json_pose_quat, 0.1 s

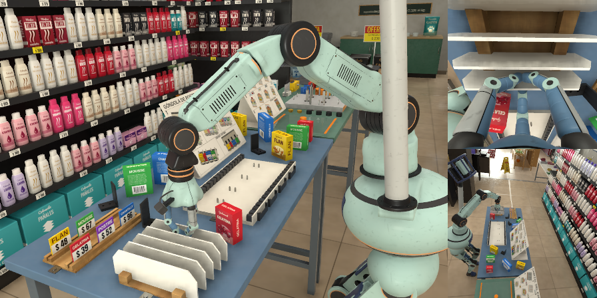R 328 502 59, 0 -1 -100, 92 -40 1, 0, tips 0 -7 146, 6 3 146, -9 6 147. Base. Camera -177 1111 565, 50 -79 -35, -85 -53 -3
{"arm": {"position": [0.328, 0.502, 0.059], "rotation": [0.004, 0.836, 0.548, 0.000], "gripper": 0.000, "thumb": [0.000, -0.007, 0.146], "index": [0.006, 0.003, 0.146], "middle": [-0.009, 0.006, 0.147]}, "base": [0.000, 0.000, 0.000]}

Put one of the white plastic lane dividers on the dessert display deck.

{"arm": {"position": [0.328, 0.502, 0.077], "gripper": 0.021, "thumb": [0.000, 0.013, 0.133], "index": [-0.018, -0.010, 0.126], "middle": [0.019, -0.011, 0.126]}}
